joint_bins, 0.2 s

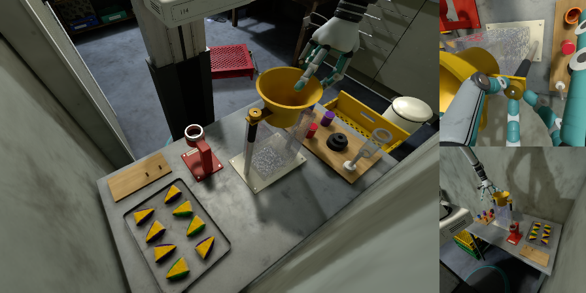R joints -23 32 107 -27 48 10, 558 120 310, 8 -33 -94, 85 52 -10, 25, tips 0 -20 147, 110 -36 131, 15 18 147, -10 15 146, -109 -35 133. Torso joints 878. Camera 817 -334 673, -50 30 -81, 55 84 -3

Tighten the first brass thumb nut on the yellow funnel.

130 131 121 134 137 143 16 128 134 122 126 129 130 124 123 122 131 123 123 133 129 132 128
